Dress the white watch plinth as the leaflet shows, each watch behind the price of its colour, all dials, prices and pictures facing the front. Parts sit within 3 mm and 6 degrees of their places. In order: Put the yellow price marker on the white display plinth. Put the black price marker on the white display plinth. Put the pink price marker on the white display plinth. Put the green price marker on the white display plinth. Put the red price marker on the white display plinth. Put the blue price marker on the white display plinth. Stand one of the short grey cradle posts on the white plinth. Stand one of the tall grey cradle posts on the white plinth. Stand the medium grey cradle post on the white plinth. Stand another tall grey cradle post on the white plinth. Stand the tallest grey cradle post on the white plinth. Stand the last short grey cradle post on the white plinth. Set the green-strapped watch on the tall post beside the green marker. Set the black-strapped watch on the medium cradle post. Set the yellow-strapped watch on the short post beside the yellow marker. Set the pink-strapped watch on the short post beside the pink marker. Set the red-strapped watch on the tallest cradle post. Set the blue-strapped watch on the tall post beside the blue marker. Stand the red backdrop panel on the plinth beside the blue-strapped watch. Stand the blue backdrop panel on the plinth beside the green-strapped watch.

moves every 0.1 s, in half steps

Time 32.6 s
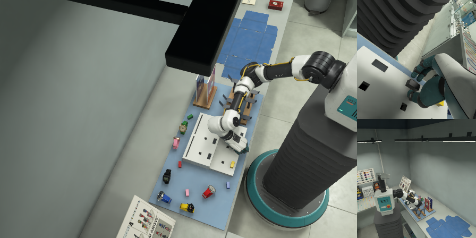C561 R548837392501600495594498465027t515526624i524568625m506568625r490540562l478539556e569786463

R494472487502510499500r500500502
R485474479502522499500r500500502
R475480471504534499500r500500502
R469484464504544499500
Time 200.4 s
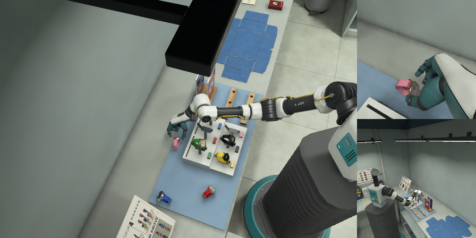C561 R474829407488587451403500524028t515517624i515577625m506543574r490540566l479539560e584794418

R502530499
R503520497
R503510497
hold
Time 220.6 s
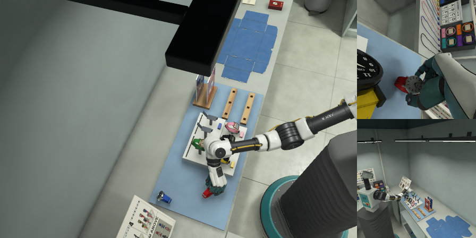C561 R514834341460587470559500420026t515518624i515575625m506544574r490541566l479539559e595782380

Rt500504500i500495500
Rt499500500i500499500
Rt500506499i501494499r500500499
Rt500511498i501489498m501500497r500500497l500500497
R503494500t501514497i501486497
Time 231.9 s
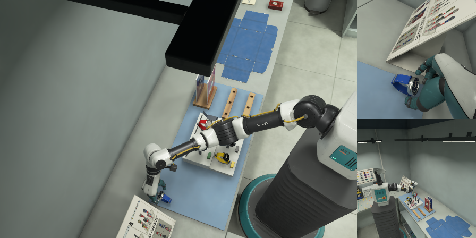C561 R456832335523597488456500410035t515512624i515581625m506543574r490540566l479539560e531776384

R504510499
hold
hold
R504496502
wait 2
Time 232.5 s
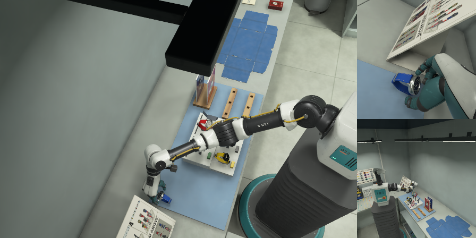C561 R456834335523597488456500410035t515512624i515581625m506543574r490540566l479539560e531777383

hold
hold
R506494500
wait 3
Rt500505500i500495500
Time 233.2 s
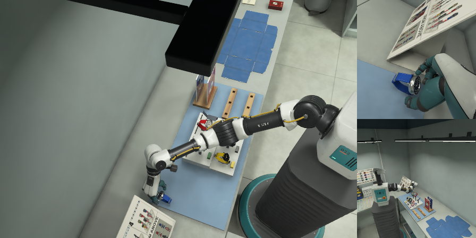C561 R456834335523597488456500410035t515512624i515581625m506543574r490540566l479539560e531777383

hold
Rt500505500i500495500
Rt500504500i500495500
Rt500504500i500495500
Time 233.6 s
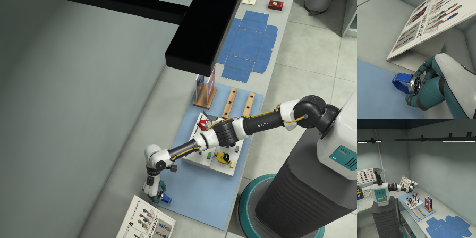C561 R456834335523597488456500410026t515518625i515575626m506543574r490540566l479539560e531777383

Rt500504500i500495500
Rt500500499i500499500
Rt500505499i500494499m500500499l500500499
Rt501511498i502489498m500500497r500500497l501500497
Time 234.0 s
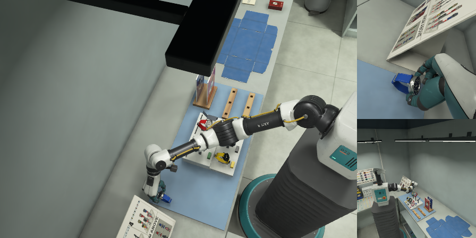C561 R456834335523597488456500410025t515518624i515574626m506543574r490540566l478539560e531777383

Rt501515498i502485497
R506486500500502500500m500500497r500500497
R507470499501506502500t501515498i501485497m500500497r500500497l501500497
R509452498503514500500t501515497m500500497
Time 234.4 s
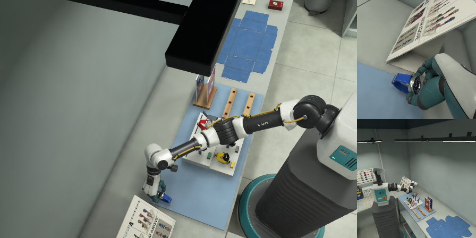C561 R457830334522597488453500412023t515520624i515572625m506543570r490540562l479539556e531777385

R513440494504526499500m500500497r500500497
R516434488506536498500m500500497r500500497l500500498
R520430483506540498500
R519426479504546499500m500500497r500501498l500501498
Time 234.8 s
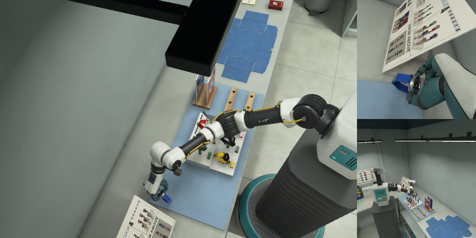C561 R459817332520597487432504426023t515520624i515572625m507543566r490540559l479539553e534779395

R516424473504550499500
R515420466503556500500
R514416459502560499500m500501498r499501499l500501499
R512414453498564501500
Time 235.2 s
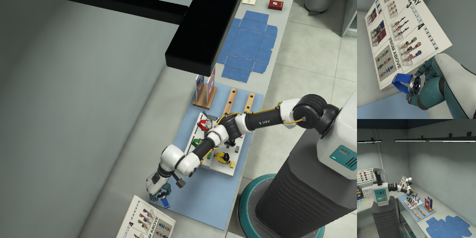C561 R461801325514597482409505460023t515520624i515572625m507544564r490541557l479541552e536782392

R512412450497568503500
R514416451497568503500m500501499r500501499l500501499
R514416451494566502500
R515420453494564502500
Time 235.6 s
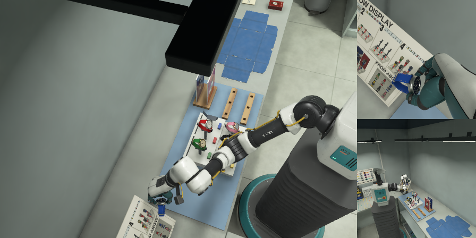C561 R463784314500597474400502507024t515520624i515572625m506545563r490542556l478542551e538786368

R516422454495564504500r500502499
R517430459495556504500
R514446467497544503500
R510466478498528501500
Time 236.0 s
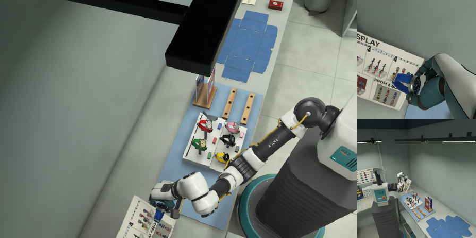C561 R465772306488596473409501542024t515520624i515572625m506545562r490543556l478542551e542780344

R505482490501512502500
hold
hold
hold
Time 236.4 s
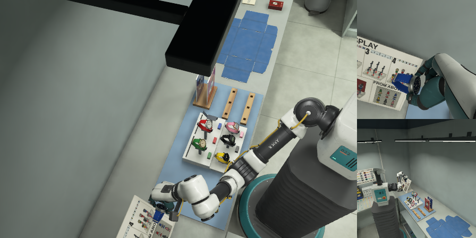C561 R465771306487596474410500545024t515520624i515572625m506545562r490543556l478542551e543778341

hold
hold
R506496498
hold
hold
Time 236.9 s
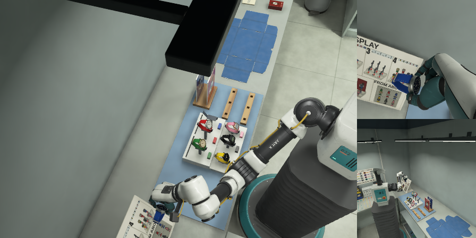C561 R465771306487596474410500544024t515520624i515572625m506545562r490543556l478542551e543778340

hold
B499501497
R503496500 B496502490
B493505478
B489508466
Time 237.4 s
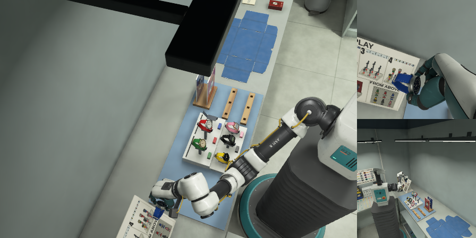C561 R465771311487596475412500547024t515520624i515572625m506545562r490543556l478542551e544778344

B485511454
B481513445
B479516436
B477517429
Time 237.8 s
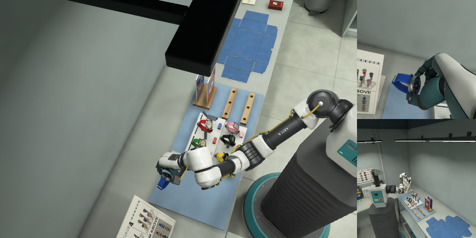C561 R470771340483596477420500560024t515520624i515572625m506545562r490543556l478542551e553779360

B475519424
B474520420
B474520419
B474520419
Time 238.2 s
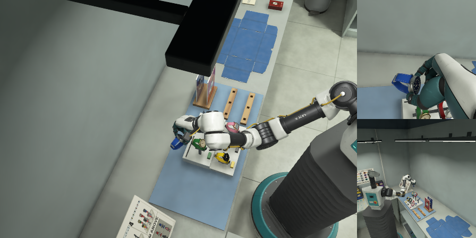C561 R485771381478596481436500577024t515520624i515572625m506545562r490543556l478542551e570778381

B474519421
B476518426
B478517431
B480515440
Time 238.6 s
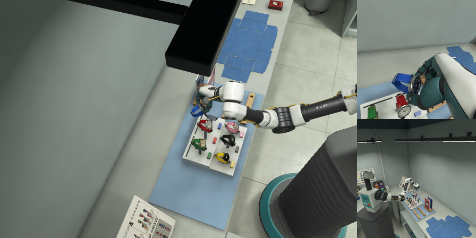C561 R505771412475596486452500588024t515520624i515572625m506545562r490543556l478542551e591778397

B483512449
B486510459
B490507469
B494504482
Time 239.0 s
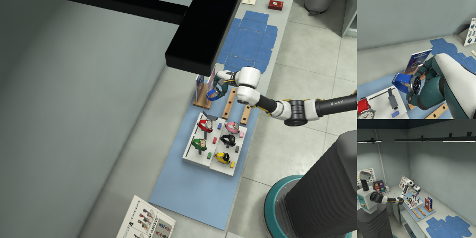C561 R524770433473596490466500594024t515520624i515572625m506545562r490543556l478542551e605778404

hold
hold
hold
hold
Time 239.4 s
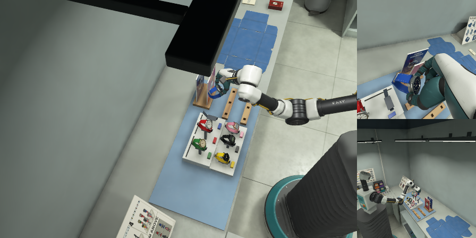C561 R525771434473596490467500594024t515520624i515572625m506545562r490543556l478542551e606778405

hold
hold
hold
hold
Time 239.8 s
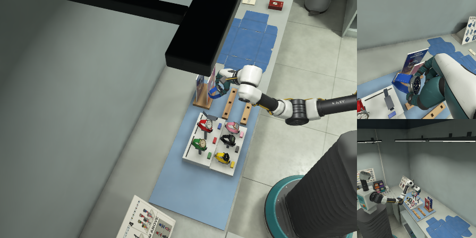C561 R526771434473596490467500594024t515520624i515572625m506545562r490543556l478542551e606778405

hold
R499510493500512500500
R495526485500524500500
R493546477498538501500
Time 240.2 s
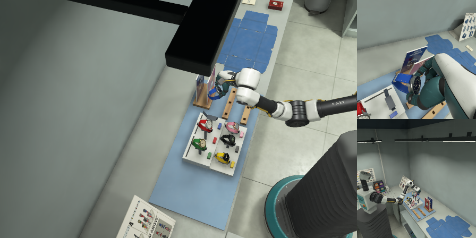C561 R525773434473596492472500596024t515520624i515572625m506545562r490543556l478542551e606779402

R489560472498550501500
R488570471498556501500
R488570471500556503500
R489570472503552503500
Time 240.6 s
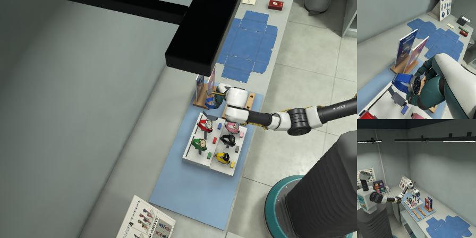C561 R522788428470595502512501599024t515520624i515572625m506545562r490543556l478542551e604778393

R492566475503544503500
R496554483501530502500
R499538490498516501500
R502516496
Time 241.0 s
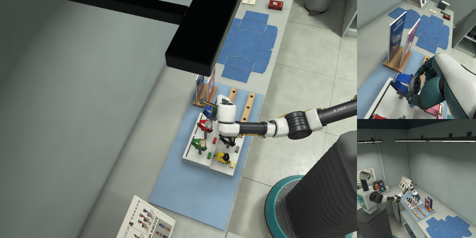C561 R520800425471595510535500594024t515520624i515572625m506545562r490543556l478542551e603776388

hold
hold
hold
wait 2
R503494500
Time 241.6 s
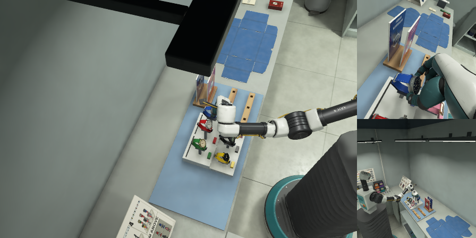C561 R520801425471595510535501594024t515520624i515572625m506545562r490543556l478542551e603776388

hold
hold
hold
R503502497500500497500
R505508496499498496500
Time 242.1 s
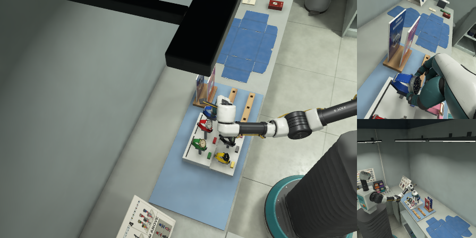C561 R520802425472595510535501594024t515520624i515572625m506545562r490543556l478542551e603776388

R505510496
R504508499
R504506499
R503504497
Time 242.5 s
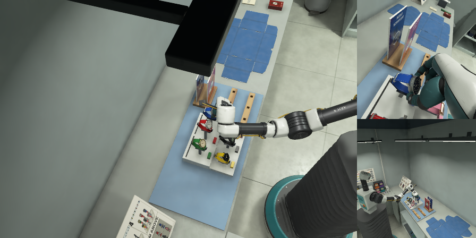C561 R521804425473596509534501594024t515520624i515572625m506545562r490543556l478542551e603776388

hold
R502498499
hold
hold
R503496497
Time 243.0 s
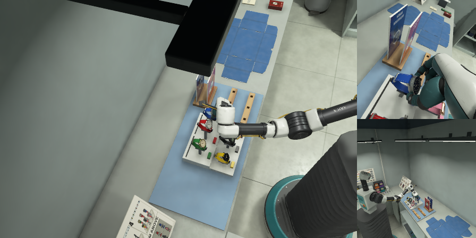C561 R521805425473596509534501594024t515520624i515572625m506545562r490543556l478542551e603776388

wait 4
Rt501507499i501492499
Rt500499500i500499500
Rt500498500i500502500
Rt500496500i500504500
Rt500495500i500507500m500499503r500499502l500499501
Rm500499506r500496504l501497503
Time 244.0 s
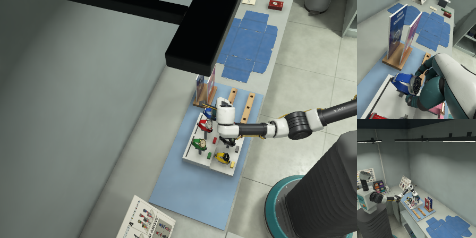C561 R521805425473596509534501594031t515515624i515578626m506544564r490543557l478541551e603776388

Rt500498500i500503500m500500507r500499505l500499504
Rm500500506r500499503l500499503
Rt500501500i500499500m500500505r500501505l500501504
Rm500499504l501499504
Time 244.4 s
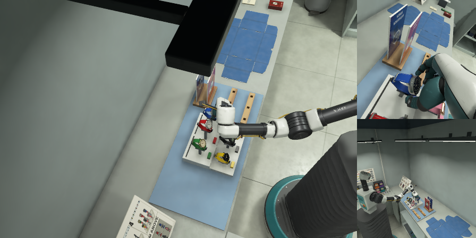C561 R521805425473596509534501594033t515514624i515579626m506544572r490541562l478540556e603776388

Rl501499504
Rm500500502r500500502
hold
R503488497r500499501
R504474499r500499501
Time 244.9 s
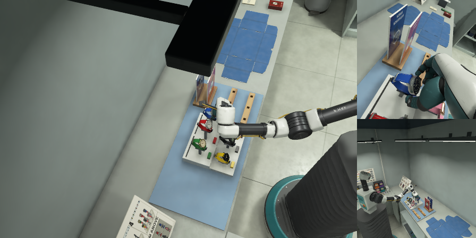C561 R521805425473596509534501594032t515514624i515579626m506544574r490541565l479539559e603776388

R508464501500496500500
R518464503500488500500
R527472516500476500500
R538482538500464500500
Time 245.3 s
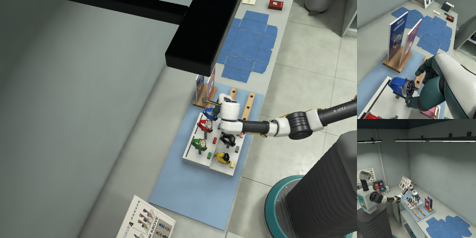C561 R523798426472596506526501597032t515514624i515579626m506544574r490540566l479539559e606780390

R547492560502454499500
R550498570503450497500
R543500566504452499500
R536500551506460500500
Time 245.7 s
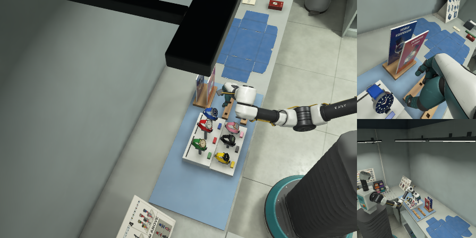C561 R533798440472596498492500600032t515515624i515579626m506544574r490540566l479539559e618791406

R523498530503474500500
R511496509
hold
hold
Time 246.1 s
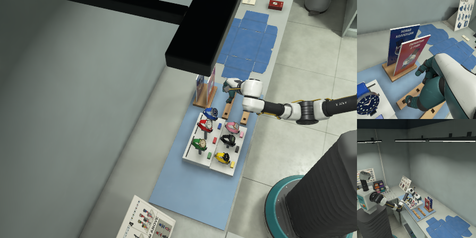C561 R535798444472596496481499598032t515515624i515579626m506544574r490540566l479539559e622794412

hold
Rt500499500i500501500m500500501
Rt500494501i501508501m499500512r500499505l500500501
Rt500484501i503515501m498509532r499501525l501498514
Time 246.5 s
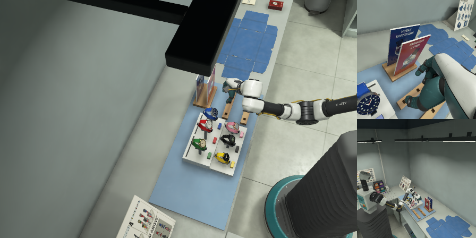C561 R535798444472596496481499598034t515513625i515581626m506543577r490540567l479539560e622794412

Rt500478499i505522499m498538546r496527551l499510538
Rt501480498i505519498m498560538r496561549l494542547
Rm499553519r498561530l491562530
Rm500526503r501536507l494552507
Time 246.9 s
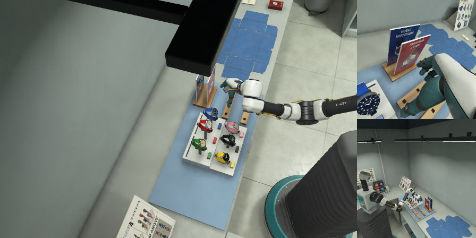C561 R535798444472596496481499598096t515489624i520604625m504596626r486590623l474574610e622794412

Rm500510499r501515498l499526494
Rr500508498l501510495
Rt500499500l500506497
hold
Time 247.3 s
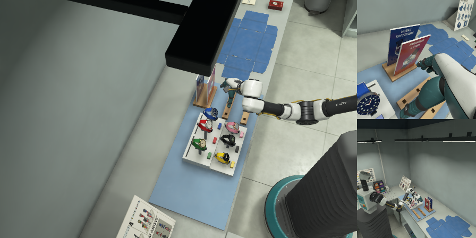C561 R535798444472596496481499598096t515488623i521604625m504606625r487606622l472603603e622794412

Rt500510501i500495501m500494500r500494500l500498501
R500490503502494499500t500513502i500488501m500488500r500487500l500492504
R498484510500488497500t500515501m500488500r500488500
R495476515502484496500m500488500r500488500
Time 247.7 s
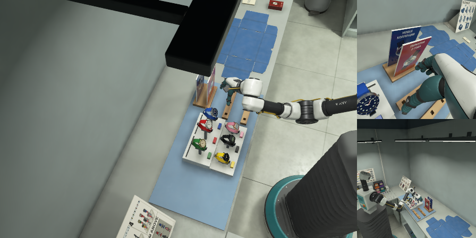C561 R535797444474596495477498597081t515499624i520592627m504596625r487595621l472598606e622793414

R493472519500478494500i501494499m500488500r500488500l501492503
R490468522499472493500i501491500m500488500r500488500l501481503
R489464528499470493500t499501498i500490500m500488500r500488500l500481502
R488464529500468494500t499509500i500490500m500488500r500488500l500486501
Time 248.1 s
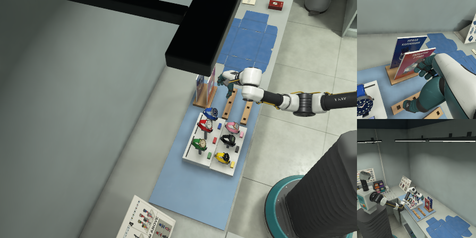C561 R533792449480597491460500591063t515505624i521584626m504582625r487581621l473580609e620788421

R486466530500466494500t500511500i500490500m500488500r500488500l500488500
R485470531499464496500t500511500i500488500m500488500r500489500l500495500
R483472533499464498500t500510500i500488500m500495500r500495500l500495500
R482476534497466500500t500511500i500493500m500496500r500496500l500498500
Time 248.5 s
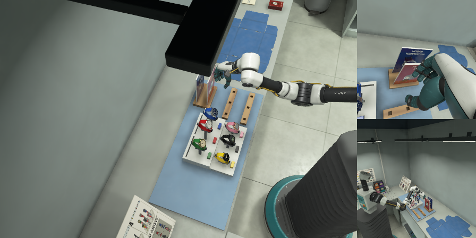C561 R529786456486598486438502578037t515517625i521570626m504568626r487568622l472571609e619781431

R480482535497466500500t500508500m500499500
R480486535498466501500t500504499i500496499m500497499
R480490535498466504500t500504500i500499500m500499500
R482492534499466508500t500505499i500497499m500498499
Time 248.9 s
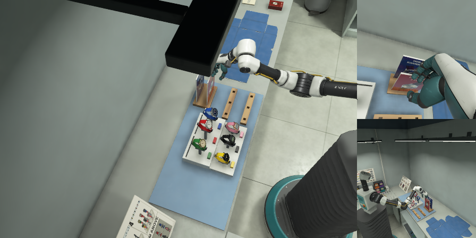C561 R524784464490598481420504560026t515525624i521565625m504566625r487566622l472569609e618774438

R483494536501468510500t501510498i500496499m500498500
R486494533502472511500t500501500i500501500m501500500
R488496529500476513500m500501501
R493502522502482511500m500501500
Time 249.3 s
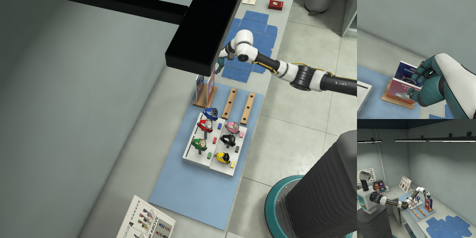C561 R521784471487597478409497542021t515529624i521565625m504565625r487566622l472569609e618768443

R496504517502486509500i500501500
R498508507501492504500
R501506502500496503500
R503504497
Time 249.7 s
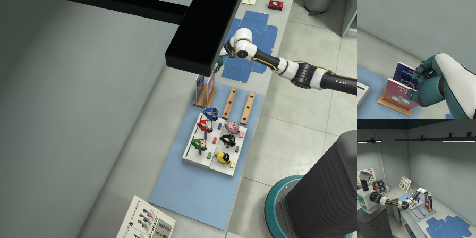C561 R519786473485596478407493536023t515528624i521566625m504565625r487566622l472569609e619768444

R504500499501500502500
hold
hold
R503514497
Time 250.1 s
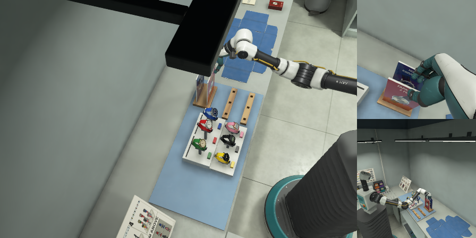C561 R520786474484596478407493535023t515528624i521566625m504565625r487566622l472569609e620768445

R503532497
R503542497
R503534497498500501500
R503522497
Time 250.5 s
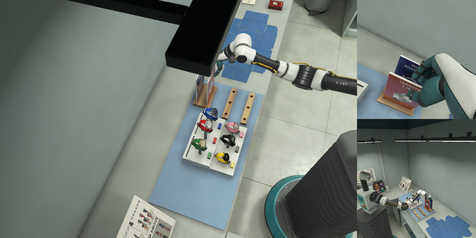C561 R520794474484596478407493536023t515528624i521566625m504566625r487566622l472569609e621771444

R503512497
hold
hold
hold
R503496497t500505500i500495500m500496500r500495500l500495500
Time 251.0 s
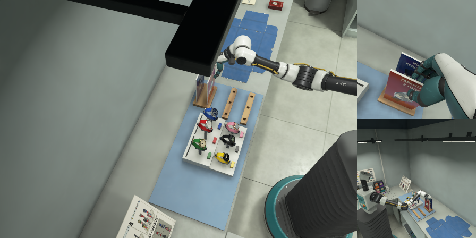C561 R520796474484596478407492536023t515528624i521566625m504566625r487566622l472569609e622771444

hold
Rt500505500i500495500m500496500r500495500l500495500
Rt500504500i500495500m500495500r500495500l500494500
Rt500504500i500495500r500495500l500494500
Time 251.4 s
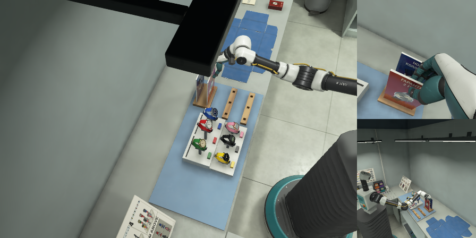C561 R520796474484596478407493536013t515533624i521561625m504561625r487561622l472563609e622771444

Rt500504500i500495500m500495500r500495500l500494500
Rt500504500i500495500m500495500r500495500l500494500
Rt500505500i500495500m500495500r500495500l500495500
Rt500505500i500495500m500495500r500495500
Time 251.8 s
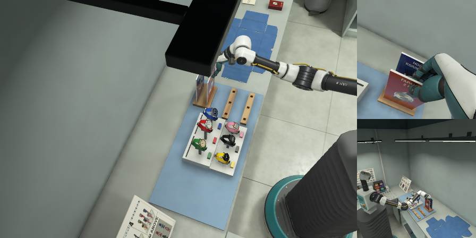C561 R520796474484596478407493536003t515537625i521555626m504555625r487554622l472555610e622771444

Rt500503499i500498499m500500499r500495500l501496500
Rt501510496i499496498m500499499r501498499
Rt502516493i499494496m500498498r501497499
R503488497t502518493i499493497r501497498
